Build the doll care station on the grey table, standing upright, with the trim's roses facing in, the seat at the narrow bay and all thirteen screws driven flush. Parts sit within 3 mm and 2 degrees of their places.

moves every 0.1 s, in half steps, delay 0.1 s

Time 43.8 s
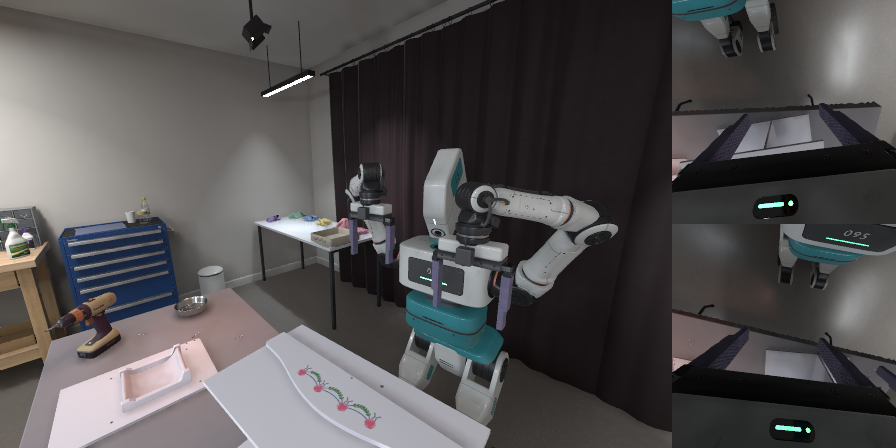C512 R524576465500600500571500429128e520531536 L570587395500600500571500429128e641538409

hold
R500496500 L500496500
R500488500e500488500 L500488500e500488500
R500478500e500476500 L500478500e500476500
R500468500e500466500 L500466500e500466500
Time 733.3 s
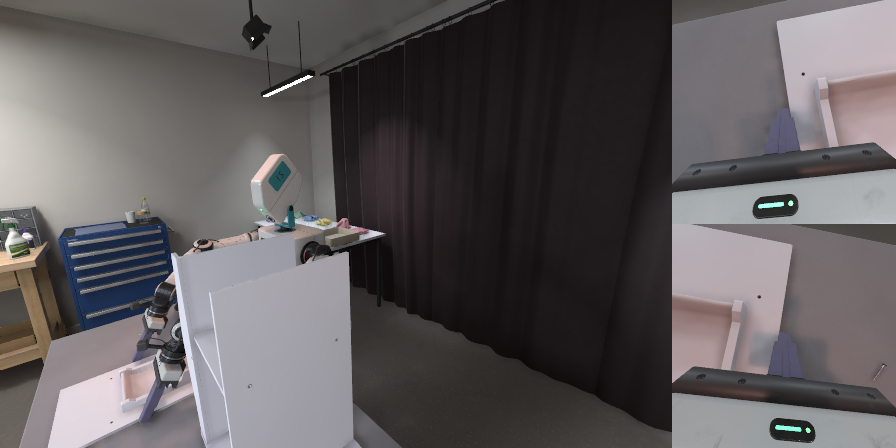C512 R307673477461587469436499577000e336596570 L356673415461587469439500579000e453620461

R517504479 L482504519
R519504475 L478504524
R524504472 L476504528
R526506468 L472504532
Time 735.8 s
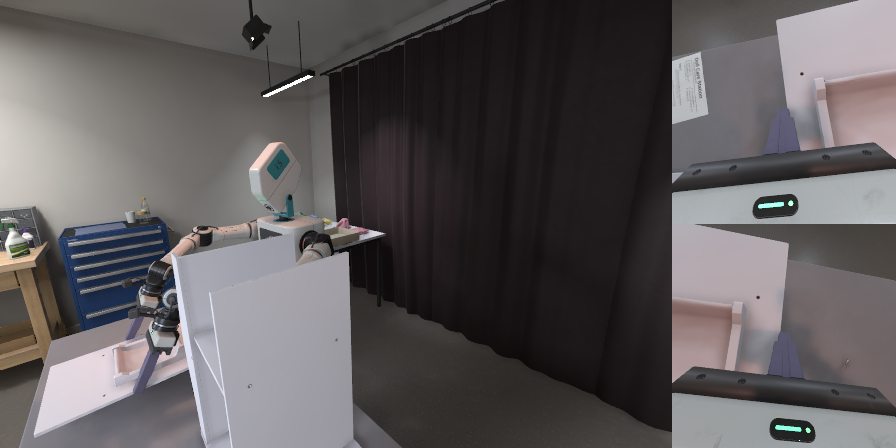C512 R306648475458587475439494579000e340578567 L356649415466587465436505576000e450601461

R542450465e502460499 L462444542e491460505
R543450464e502460499 L463446544e491460505
R541446465e502454499 L462442542e491456505
R542446465e503454498 L462442542e491456505
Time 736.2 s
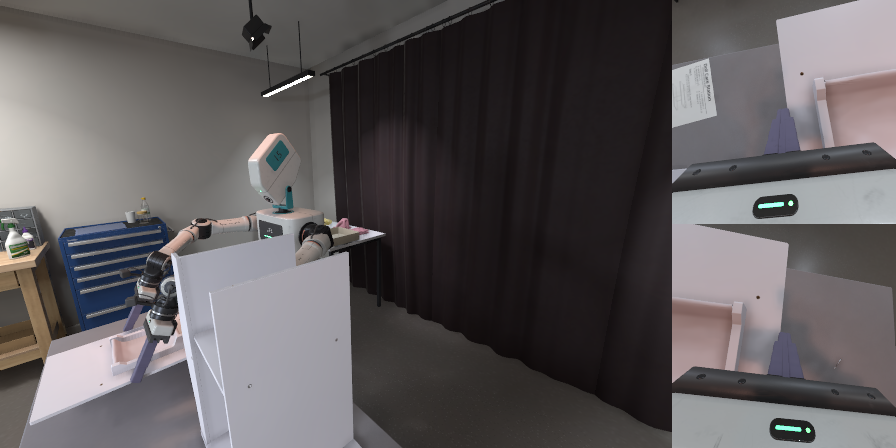C512 R306639475458587474439494579000e340569567 L356640415466587465436505576000e450592461

R541446465e503456498 L462440542e491458505
R543448464e502458499 L463444544e492460503
R541450465e502458499 L463446544e492460503
R541450465e502458499 L462444542e491460505
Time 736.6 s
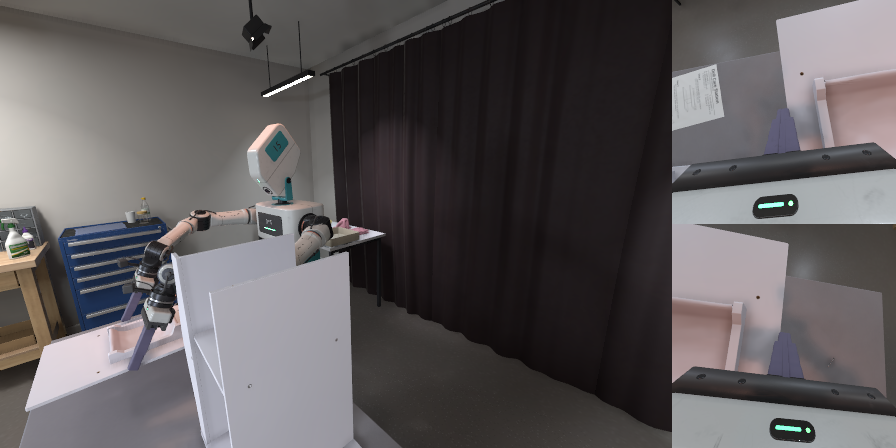C512 R306628475458587474439494579000e340557567 L356629415466587465436505576000e450580461

R542450465e502460499 L462444542e491460505
R543456464e503462498 L462452542e491462505
R541468465e502470496 L462464542e492472506
L462476542
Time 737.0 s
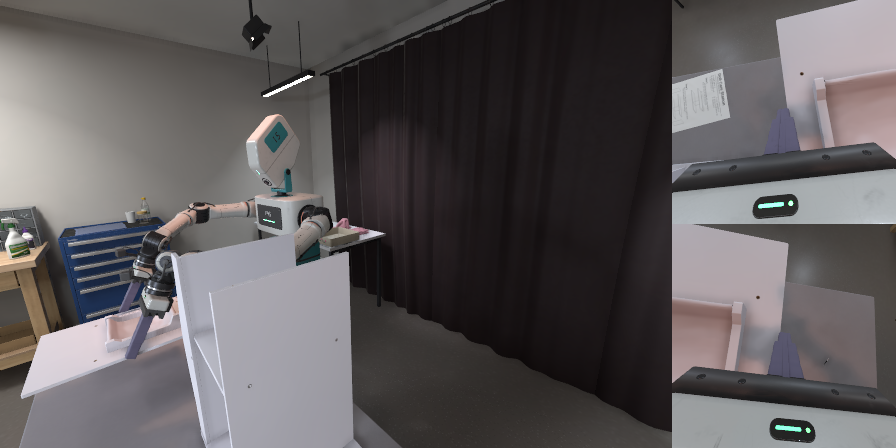C512 R306620475458587474439494579000e340549567 L356621415466587465436505577000e450572461

hold
R541490465
hold
hold
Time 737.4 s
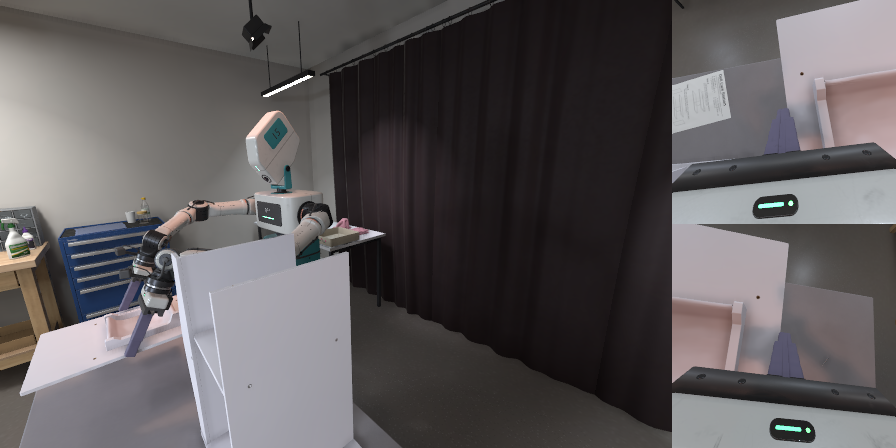C512 R306620475458587474439494579000e340548567 L356621415466587465436505577000e450572461

hold
L463482544
R541460471489490493500 L462458552
R540428477489488493500 L462426562509508511500
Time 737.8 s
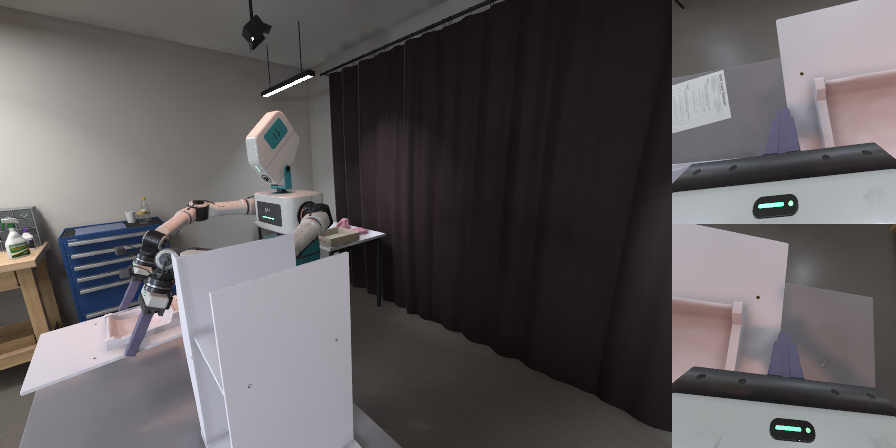C512 R306620475458587475439494579000e339548567 L356620415466587465436505577000e450572461

R539408485487488493500 L461402571509506511500
R541404488487488493500 L461398573
R537400486488486491500 L461398573509508511500
R539398485 L462396572509508511500
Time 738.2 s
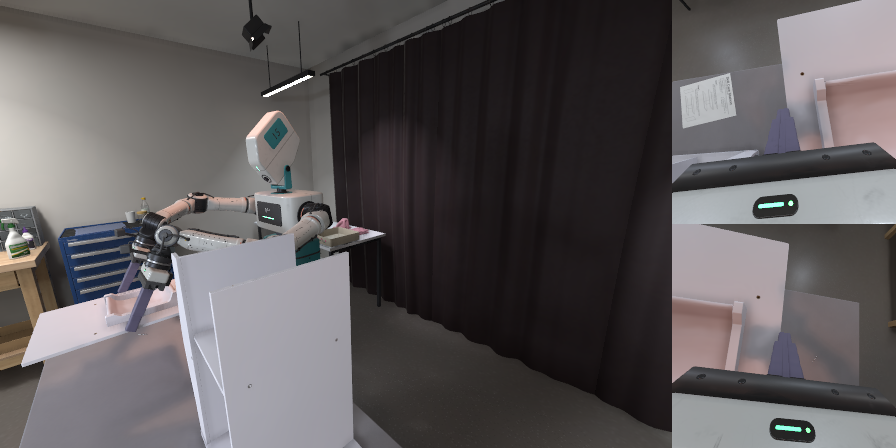C512 R305603480458587474438493578000e337540572 L356603421467587464434506575000e449566460

R541398488488488491500 L462394572509508511500
R539400488487486493500 L462396572
R540400489 L465396573507508512500
R537400489488486491500 L465396573
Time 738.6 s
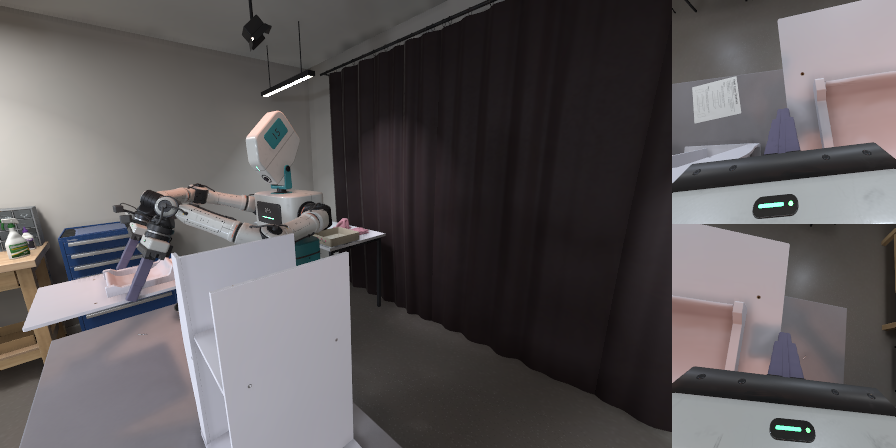C512 R304584485459587473436493577000e335531577 L356584426468587463432506573000e446557460

R538400491488486491500 L467396571509508511500
R538402491488486491500 L465398570
R537402489488486491500 L468398570507508512500
R535402490488486491500 L470398569507508512500
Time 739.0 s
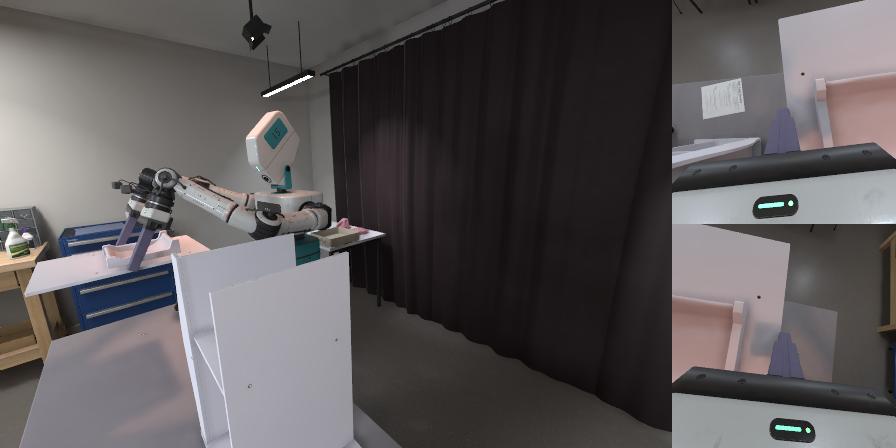C512 R303562490460587472434494575000e336521582 L356562433469588463430506571000e441543464

R537402492488486491500 L469398567507508512500
R537402492488486491500 L469398567
R537402492489486493500 L470398566506508511500
R537404492489486493500 L470400566
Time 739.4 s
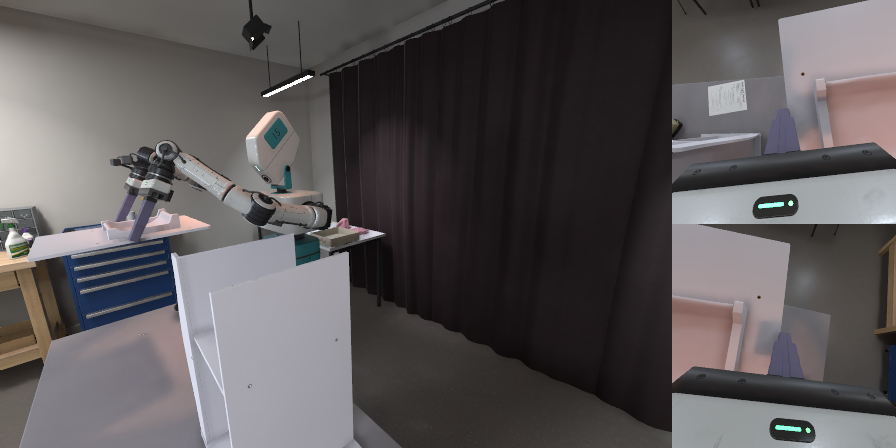C512 R302545495461587470433495574000e339516584 L356546439469588463429505570000e437533469

R535414490489486493500 L472410562504508512500
R537428486 L471424558
R538452481491488495500 L471450548
R539476472 L471474540
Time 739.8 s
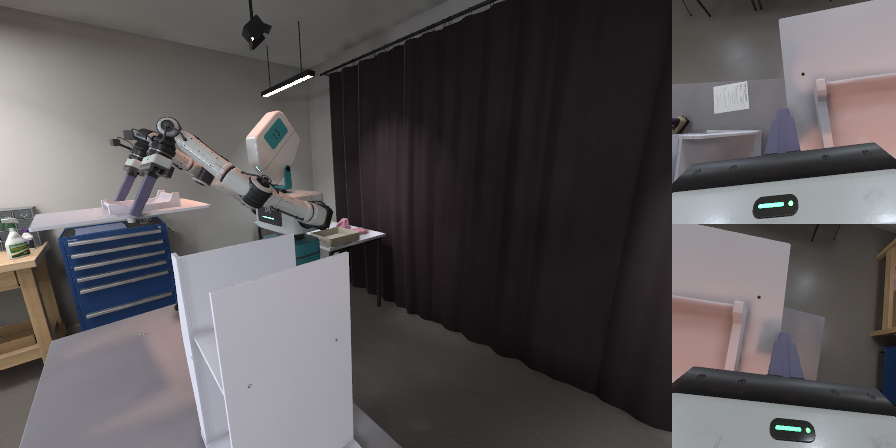C512 R301529500462587469431495572000e345509583 L356530444470587462428505569000e433520478

hold
hold
hold
hold
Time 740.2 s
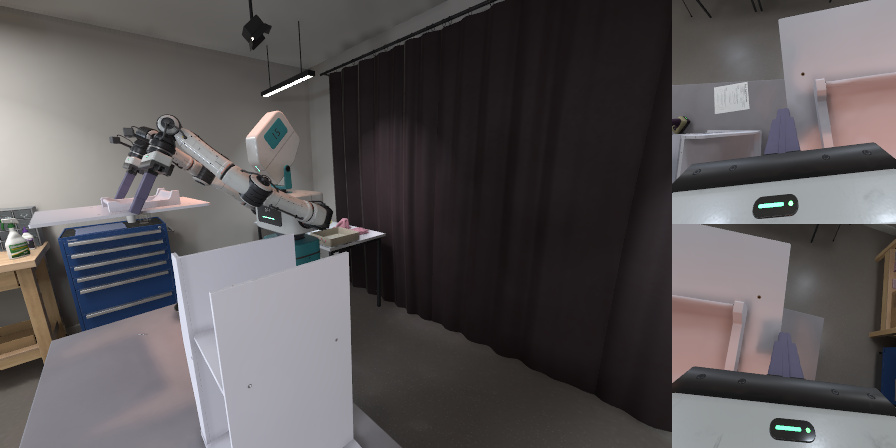C512 R301529499461587469431495572000e345509583 L356529444470587462428505569000e433520479

hold
B499500501
B498500501
L472488536 B497500502
B496500503
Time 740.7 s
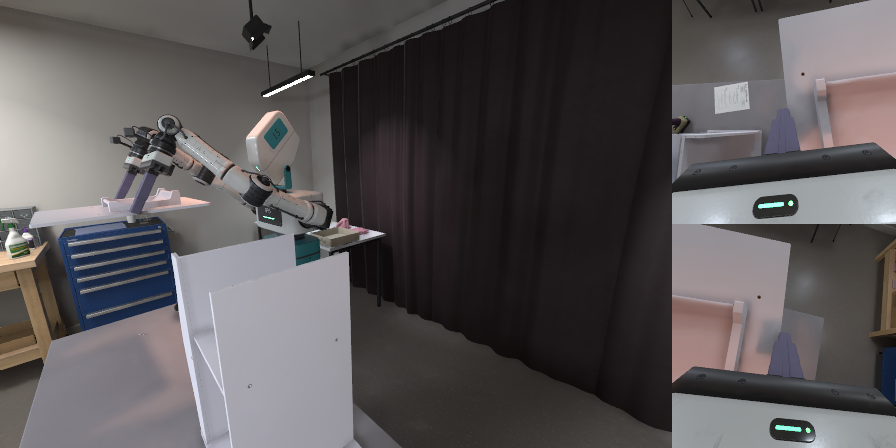C512 R302529499461587469431495572000e345509583 L357529444470587462427505569000e434520479

B495500505
B494500505
B494500506
B493500506
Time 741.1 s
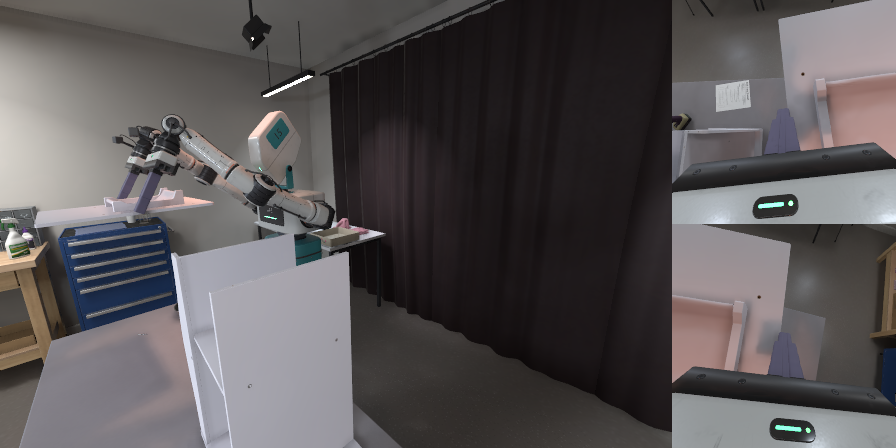C512 R304529499462587469430495571000e347509583 L360529444470587461427505568000e436520480

B492500507
B491500507
B491500508
B491500509
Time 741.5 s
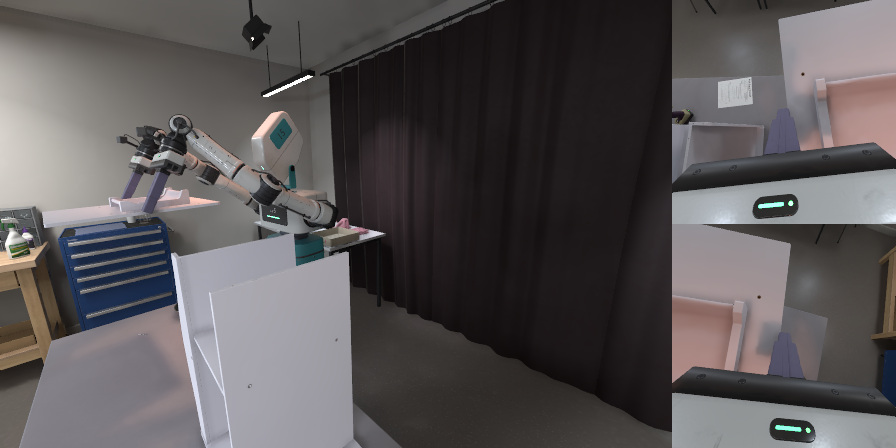C512 R309529498463587468428495570000e350509583 L366529445471587461425505566000e442520483

B490500509
B489500509
B489500509
B490500509
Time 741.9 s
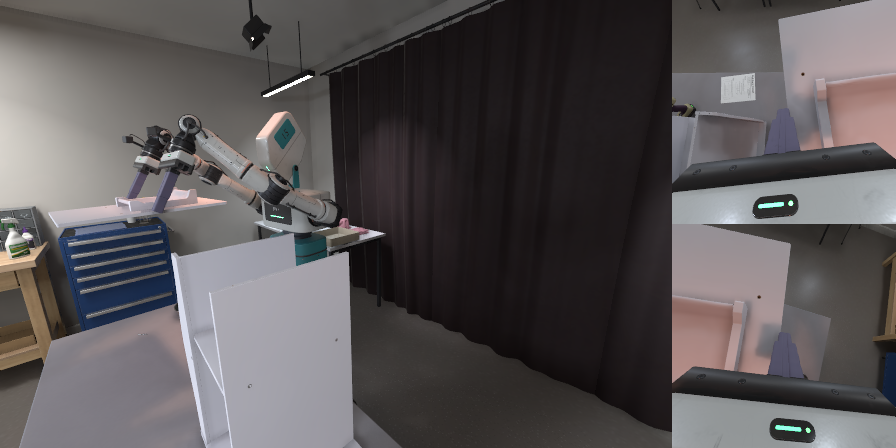C512 R315529497463587467427495568000e353509583 L373529446472587460423505564000e448520486

B490500509
B490500509
B490500509
B490499509
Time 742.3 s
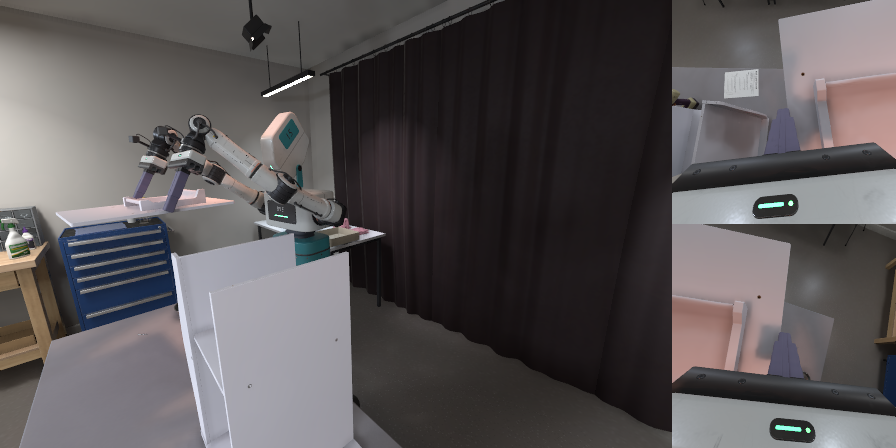C512 R320529497464587466425495566000e356509584 L380529447473587459421505562000e454520489

B490499509
B491500508
B491500507
B492500507
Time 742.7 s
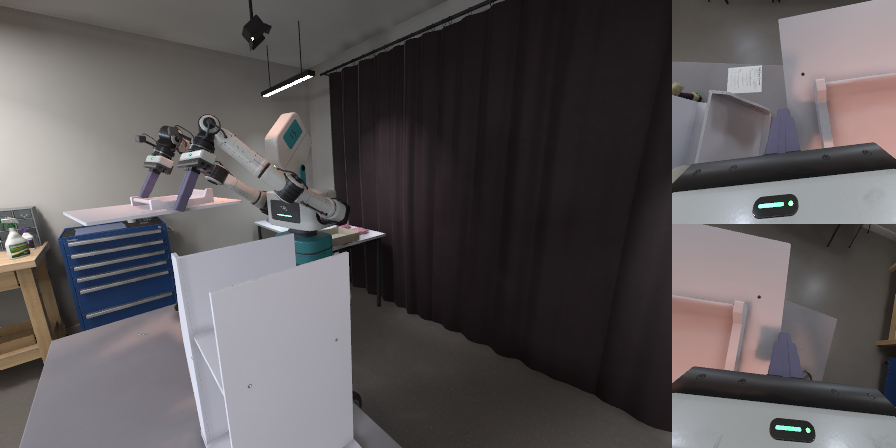C512 R325529497465587465423495564000e359509584 L386529448474587458420505560000e458520491

B493500506
B494500505
B495500505
B496500504
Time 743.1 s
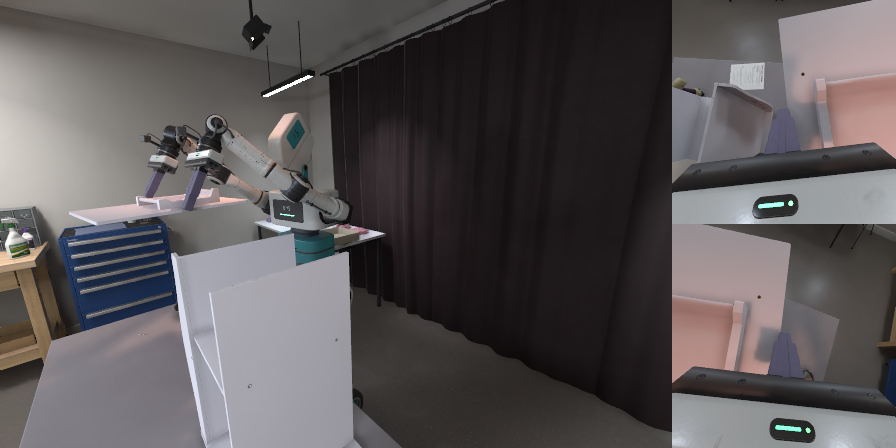C512 R329529497466587464422495562000e361509585 L391529449475587458419505558000e462520494

B497500503
B497500502
hold
hold
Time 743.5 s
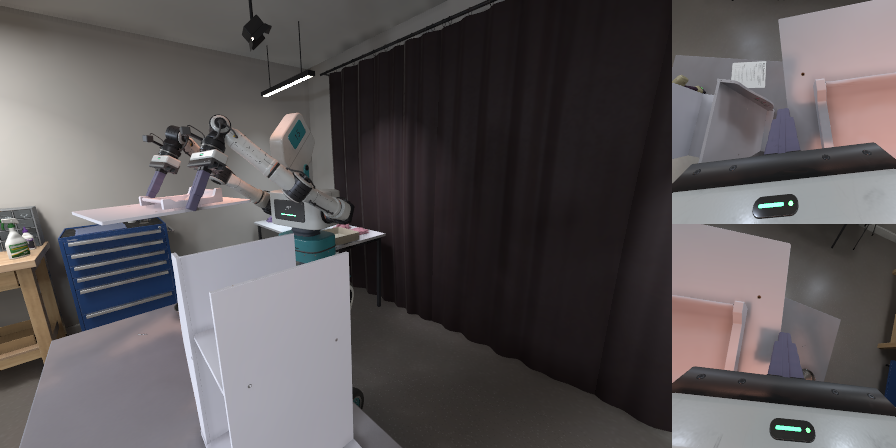C512 R331529496466587464421495562000e362509585 L393529450475587458418505558000e464520495

B499500501
hold
B497500502
B496500504
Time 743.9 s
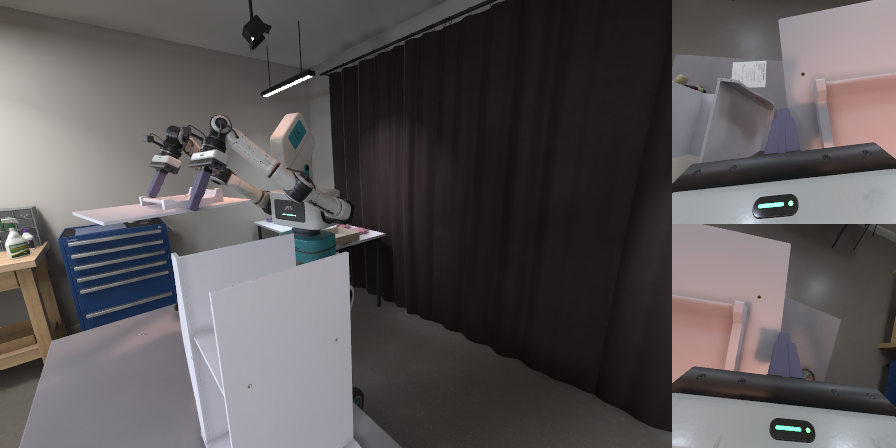C512 R331529496466587464421495561000e363509585 L394529450475587458418505557000e465520496

B495500505
B495500505
B494500505
B493500506
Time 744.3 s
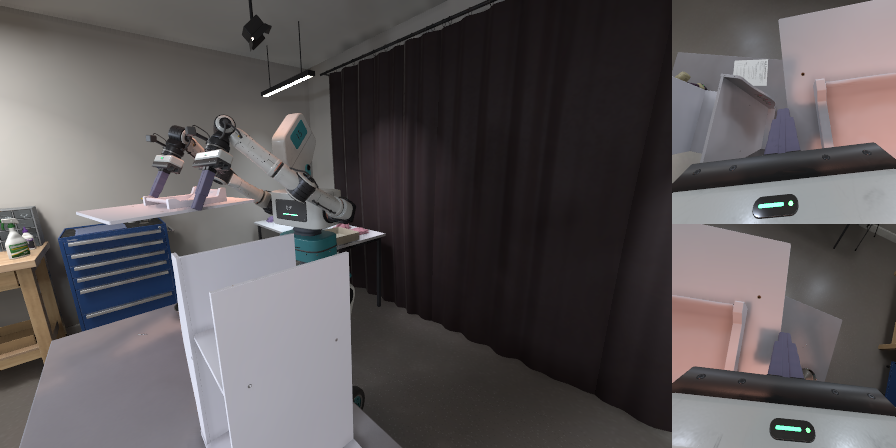C512 R334529496467587464420495560000e364509586 L398529450476587457417505556000e468520498

B492500507
B491500508
B490500508
B490500508
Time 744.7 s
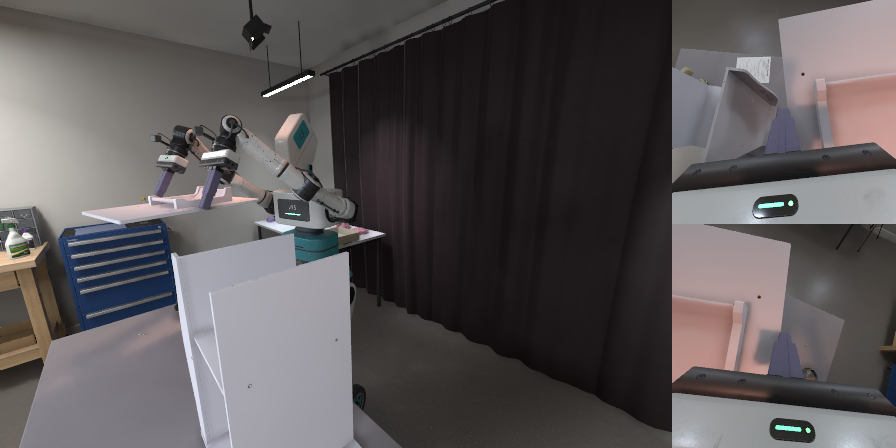C512 R338529496468587463419495559000e366509586 L402529452477587457416505555000e472520500

B490500509
B490500509
B490500509
B490500509
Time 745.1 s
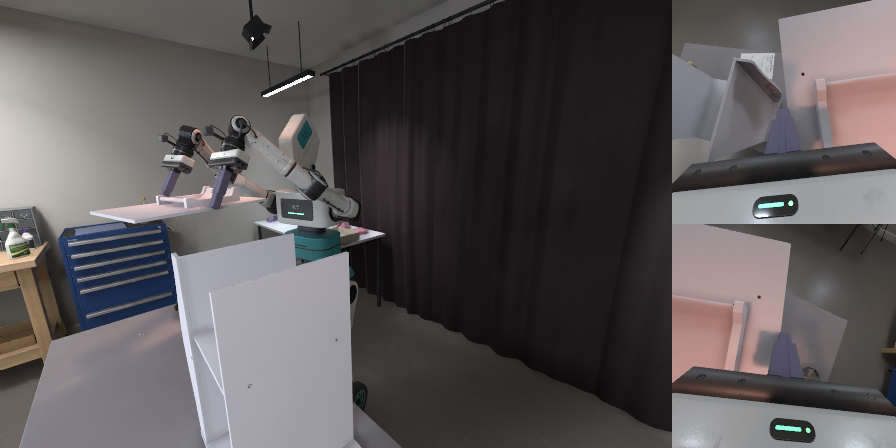C512 R344529497469587462418495557000e369509587 L409529454478587456415505552000e477520504

B489500510
B489500509
B490500509
B490500509
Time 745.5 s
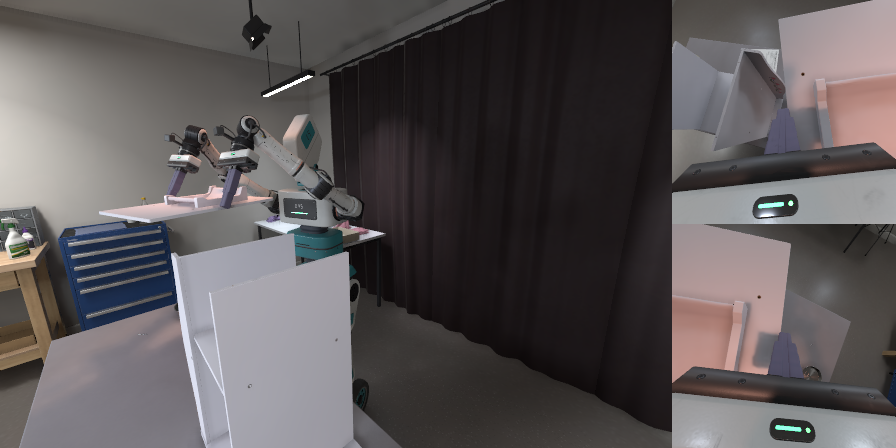C512 R350529497470587461416495554000e373509588 L417529456479587455413505550000e484520509

B491500508
B491500508
B492500507
B492500507
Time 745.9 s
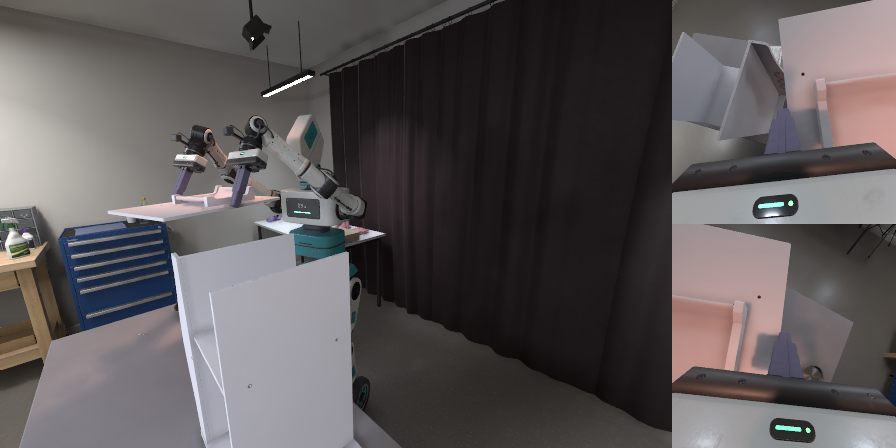C512 R355529497471587460415495552000e376509589 L422529458480587455412505548000e488520511

B493500506
B494500505
B495500504
B496500504
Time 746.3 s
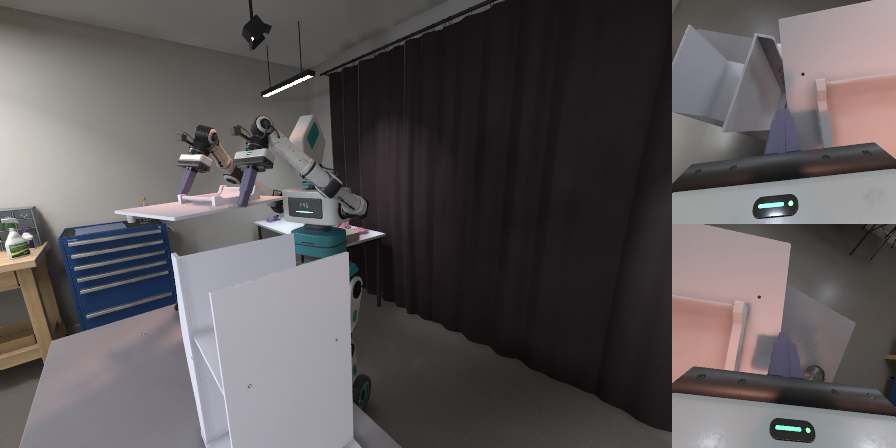C512 R359529498471587460414495550000e378509590 L427529460481587455411505546000e491520514

B497500503
B498500502
hold
hold
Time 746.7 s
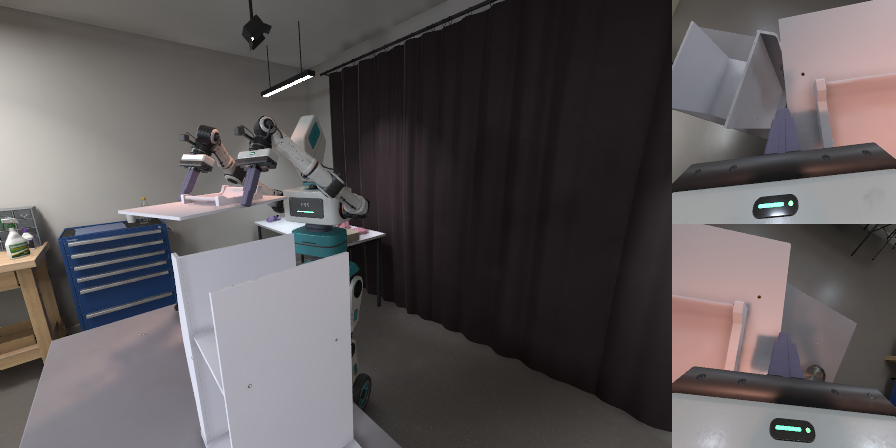C512 R361529498472587460413495550000e379509590 L429529460482587454411505545000e493520516

B499500501
B497500502
B496500503
B496500503
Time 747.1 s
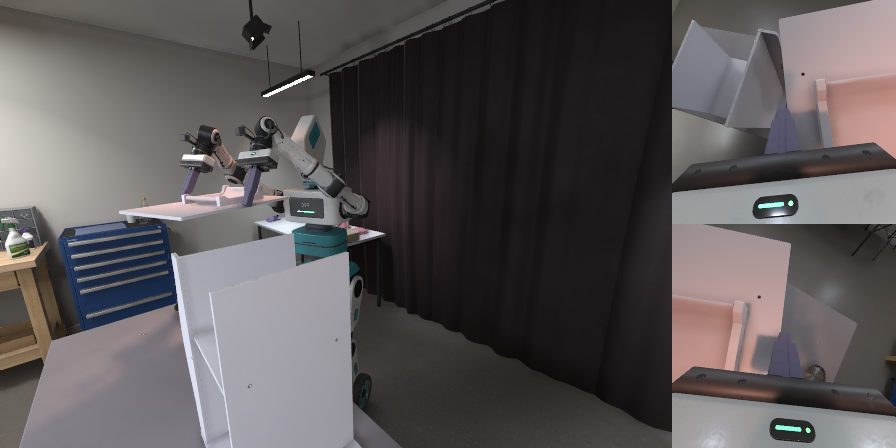C512 R361529498472587460413495549000e379509590 L430529461482587454411505545000e494520516

B495500504
B494500505
B494500506
B493500507
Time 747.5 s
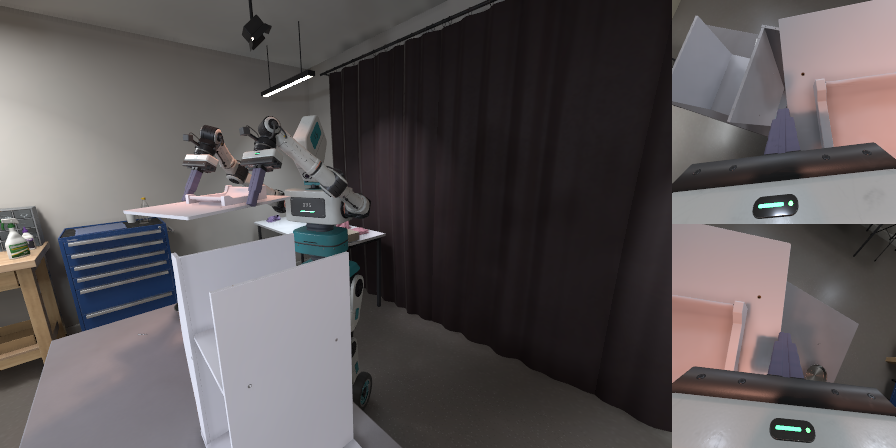C512 R365529498473587459412495548000e381509591 L434529462483587454410505543000e497520519

B492500507
B491499507
B491499508
B490500509
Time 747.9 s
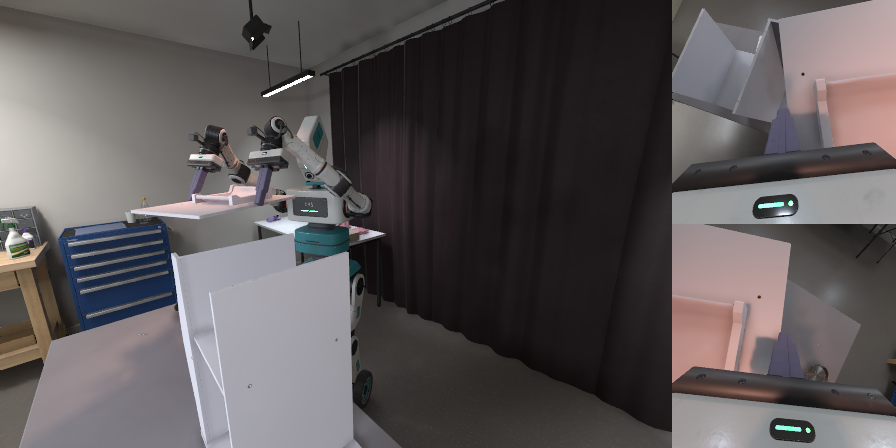C512 R369529499474587458411495546000e383509592 L439529465484587454409505541000e501520523

B490500509
B490500509
B489500509
B489500509
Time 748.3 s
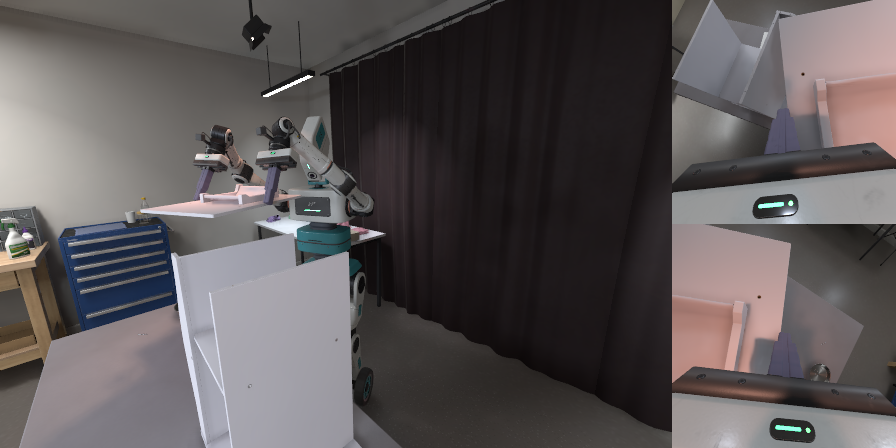C512 R374529500475587458410495544000e386509593 L445529467485587453408505539000e504520526

B490500509
B490500509
B490500509
B490500509
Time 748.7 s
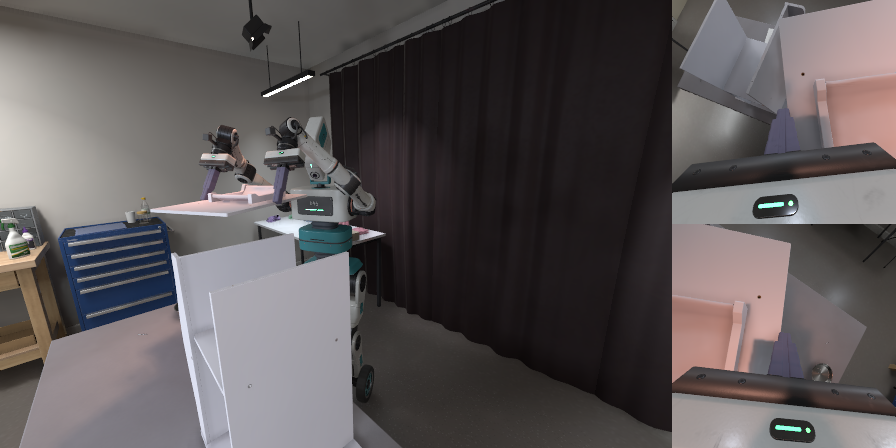C512 R381529501476587457409495541000e390509595 L452529471486587453407505536000e510520532

B490500508
B491500508
B492500507
B493500507
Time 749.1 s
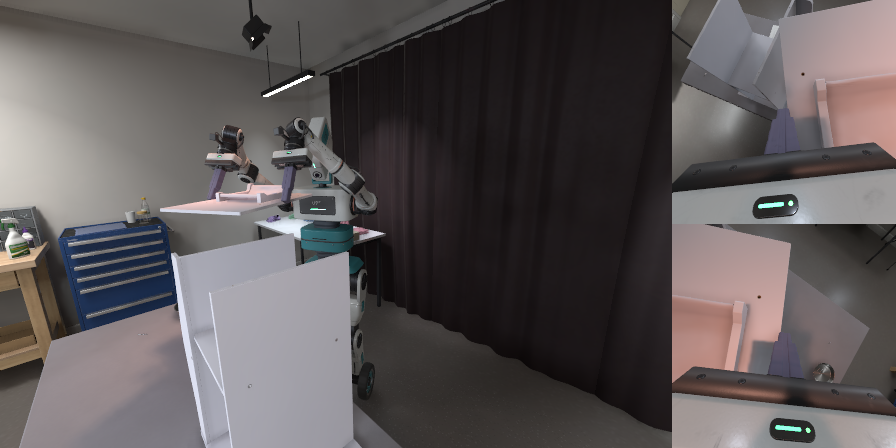C512 R385529502477587457408495539000e392509596 L458529473487587453406505534000e514520536

B493500506
B494500505
B495500504
B496500504
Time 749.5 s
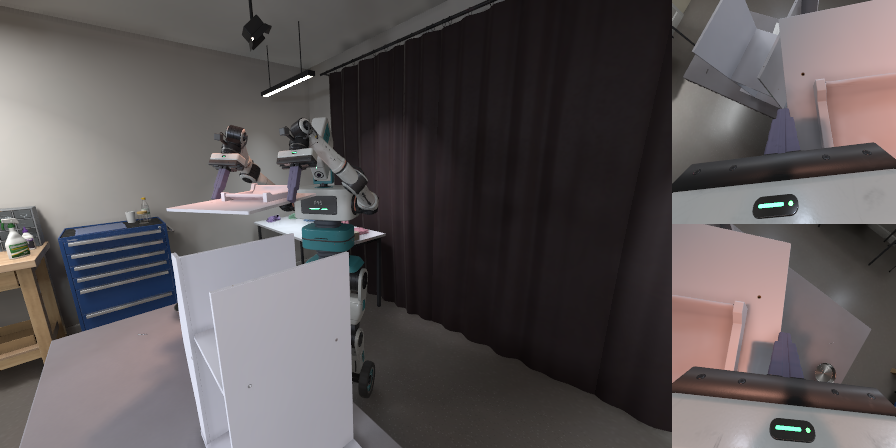C512 R389529503478587456407495537000e394509597 L462529476488587452405505532000e517520539

hold
B498500502
hold
hold
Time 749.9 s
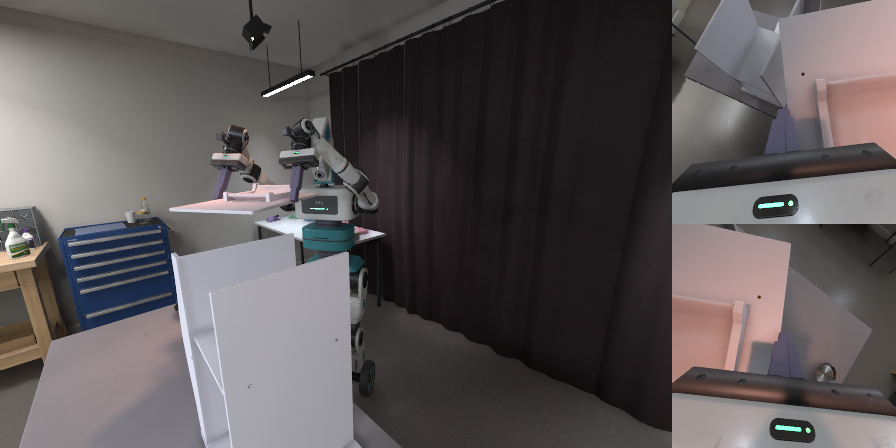C512 R390529503478587456407495536000e394509597 L463529476488587452405505532000e518520540

B499500501
B498500502
B497500503
B496500503
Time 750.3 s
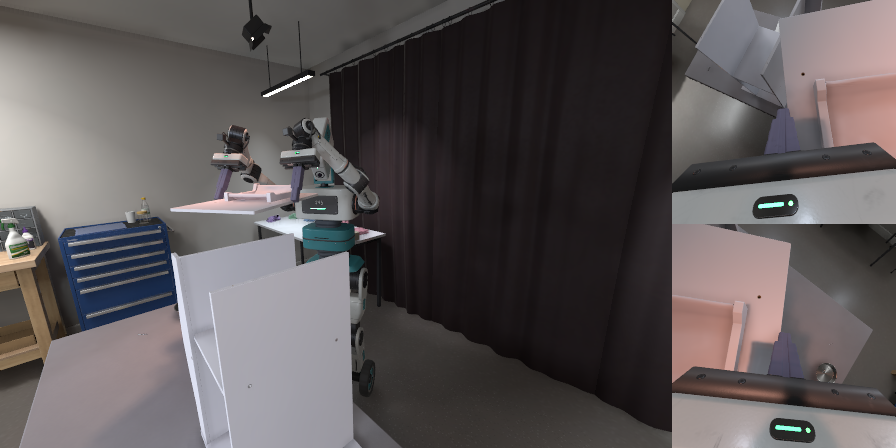C512 R391529504478587456407495536000e395509598 L464529477489587452405505531000e519520541

B495500504
B494500505
B493500506
B492500507
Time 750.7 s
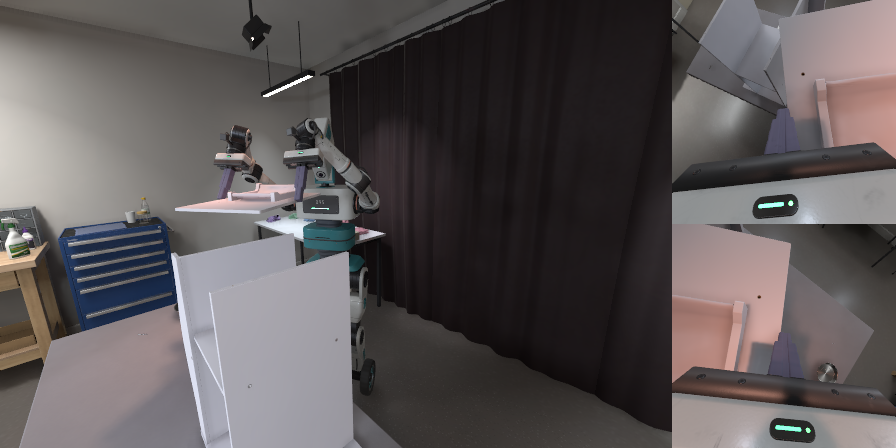C512 R393529504479587456406495535000e396509598 L467529479489587452405505530000e521520543

B491500507
B491500508
B491500508
B491500509
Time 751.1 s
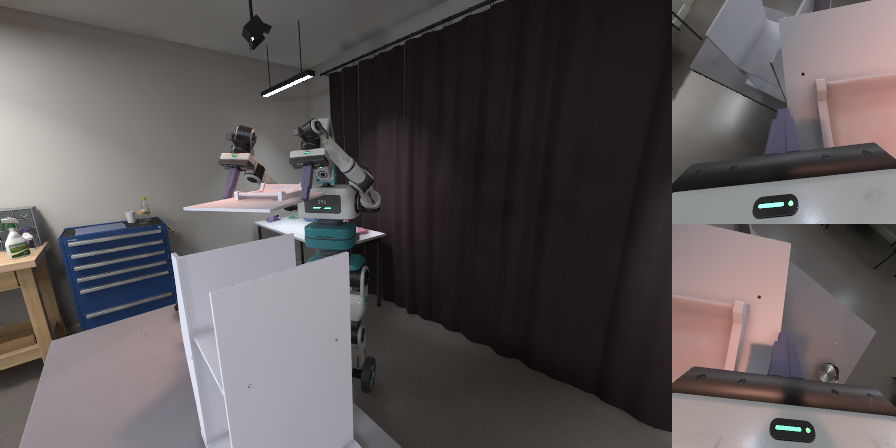C512 R398529506480587455406495533000e398509600 L472529482490587452404505528000e524520548

B490500509
B489500509
B489500509
B490499509
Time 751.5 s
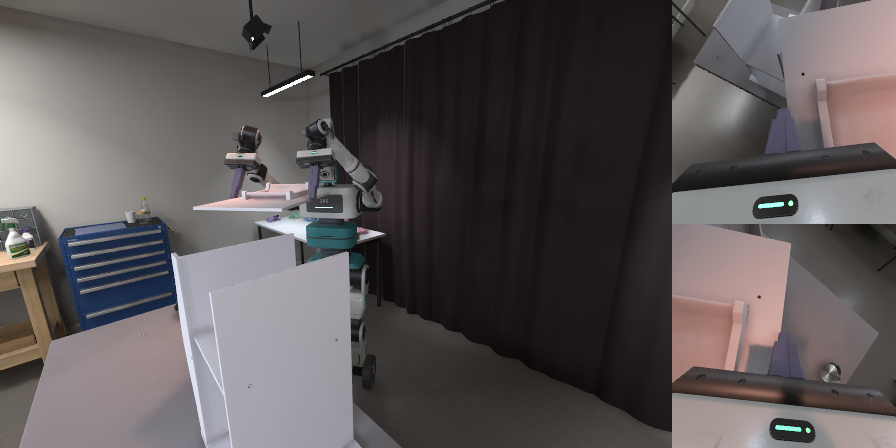C512 R404529508481587455405495530000e402509602 L479529486492587452403505525000e529520554

B490499509
B490500509
B490500509
B490500509
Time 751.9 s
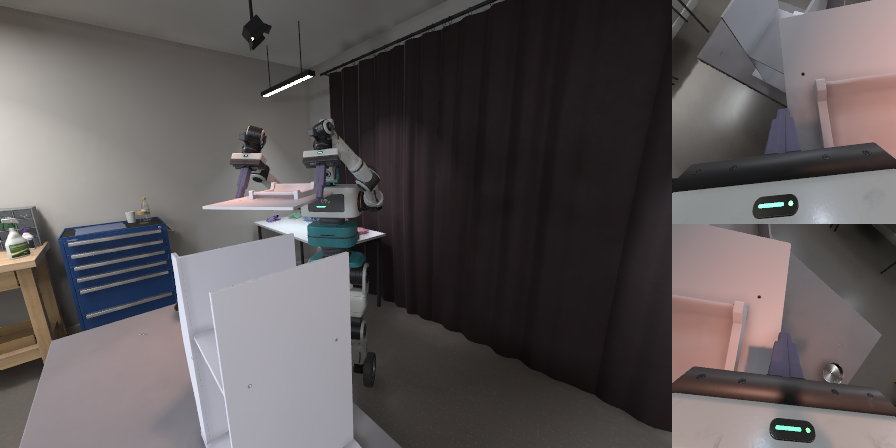C512 R409529510482587454404495527000e404509603 L484529490493587451403505522000e532520558

B490500508
B491500507
B492500507
B493500507
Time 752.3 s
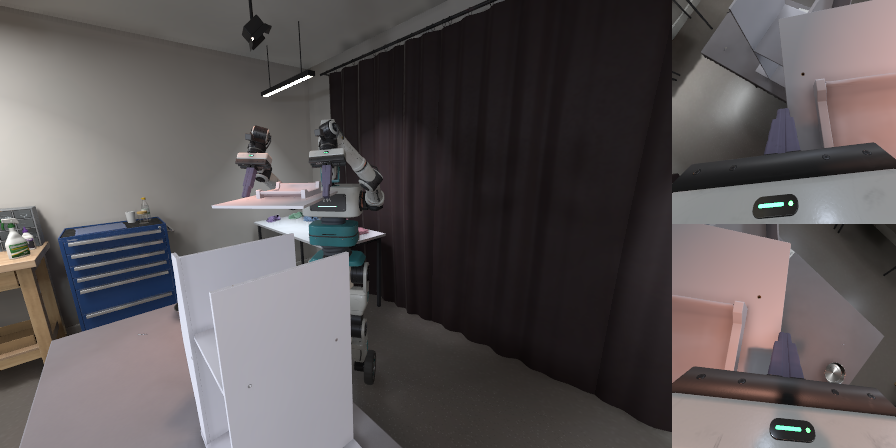C512 R413529512483587454403495525000e406509605 L489529494494587451402505520000e536520563

B494500506
B495500505
B495500504
B496500503
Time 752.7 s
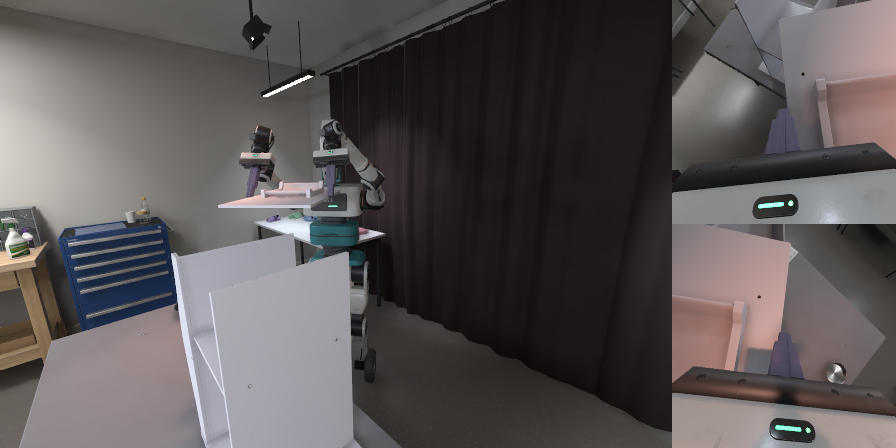C512 R417529513484587453403495523000e408509606 L493529496495587451402505518000e539520567

B497500502
hold
B499500501
hold
B498500502
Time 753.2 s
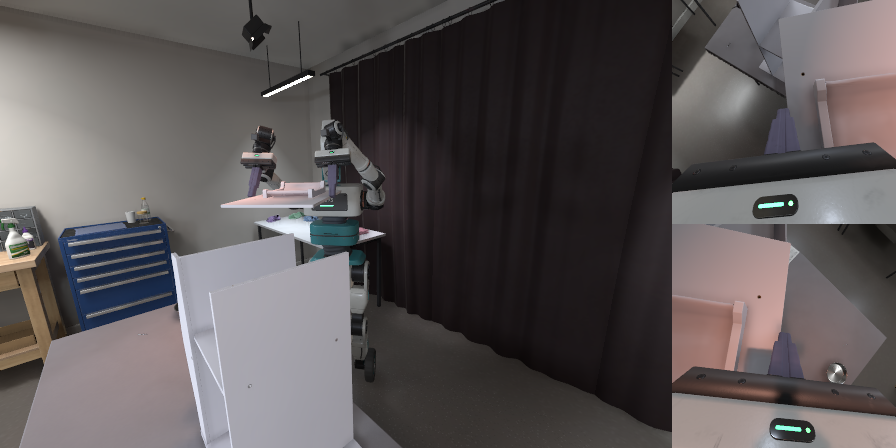C512 R418529513485587453403495523000e409509607 L494529497495587451402505518000e539520568

B497500503
B495500504
B494500505
B493500506
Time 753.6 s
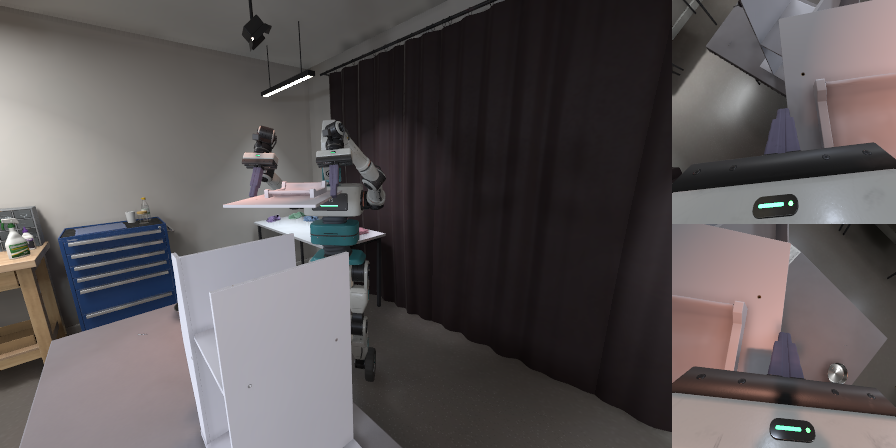C512 R420529514485587453403495522000e410509608 L496529499496587451402505517000e541520571

B492500507
B492500507
B491500508
B490500509
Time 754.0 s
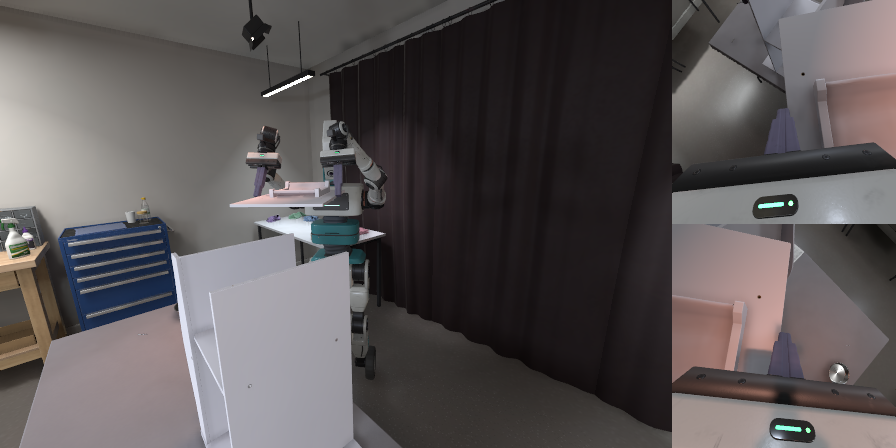C512 R423529516486587453402495520000e411509609 L500529502497587451401505515000e543520574

B490500509
B490500509
B490500509
B490500509
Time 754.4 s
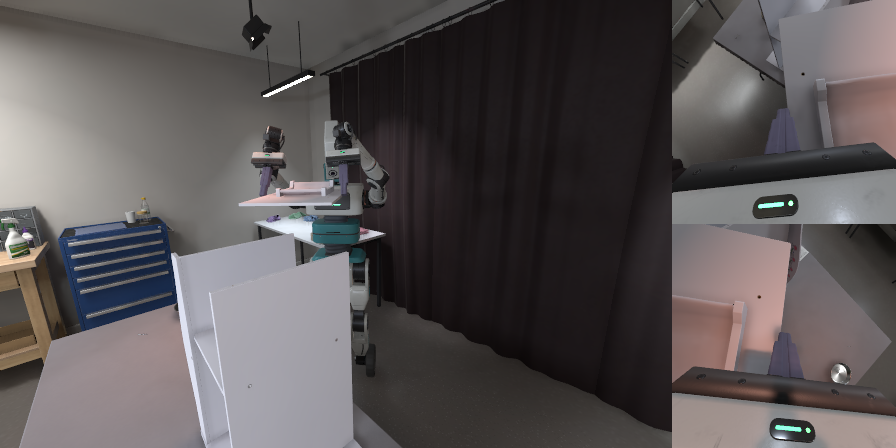C512 R429529518487587452402495517000e415509611 L506529507498587451401505512000e547520581

B490500508
B491500508
B492500507
B492500507
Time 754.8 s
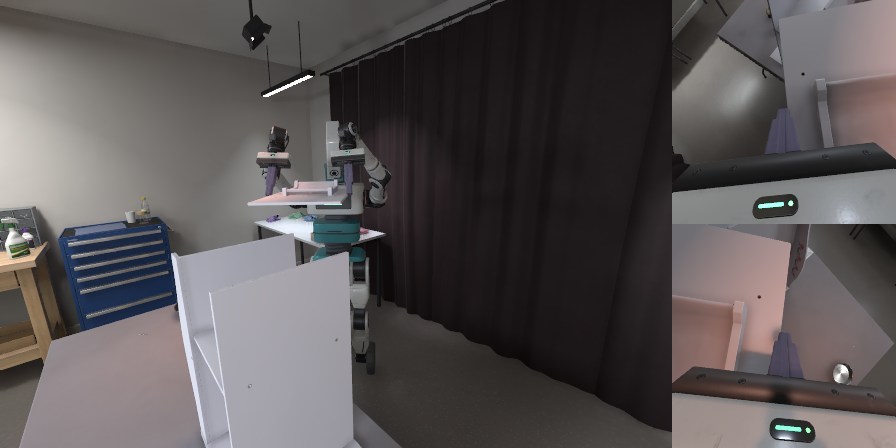C512 R433529521488587452401495514000e417509613 L511529511500587451401505509000e550520586

B493500506
B495500505
B496500503
B497500502
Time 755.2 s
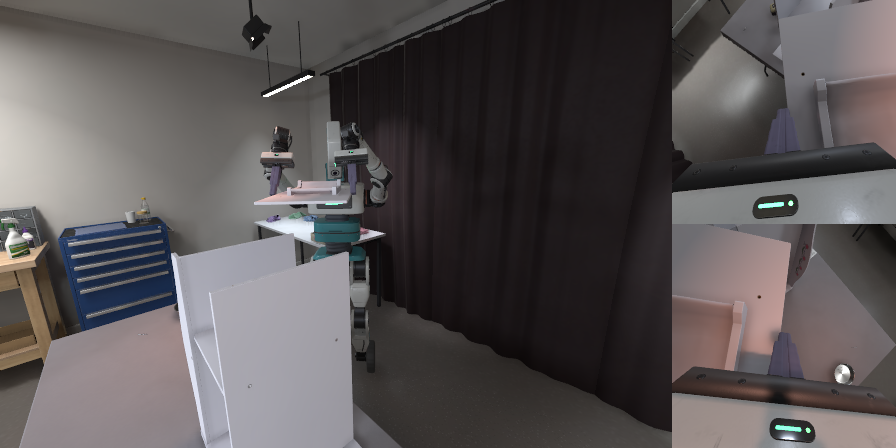C512 R437529523489587452401495513000e418509615 L514529514500587451400505508000e552520590

hold
B504500500
B515500500
B529500500
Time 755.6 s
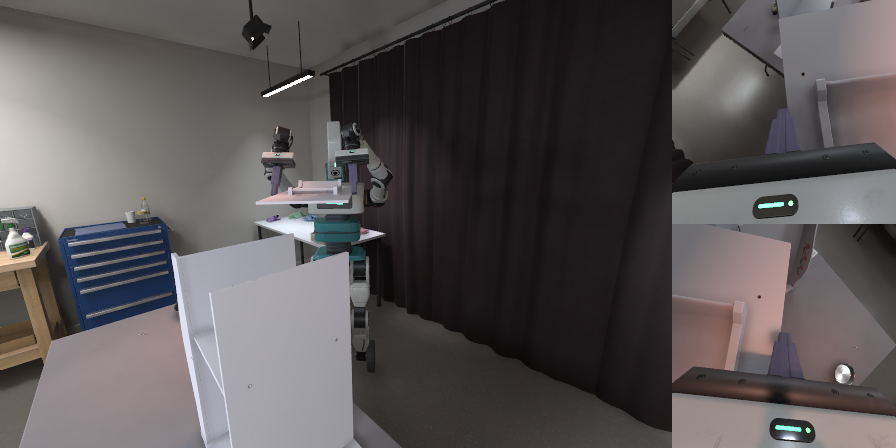C512 R437529522489587452401495513000e418509612 L514529514500587451400505508000e552520588

L454494503500510510500 B542500500
B552500500
B558500500
B560500500
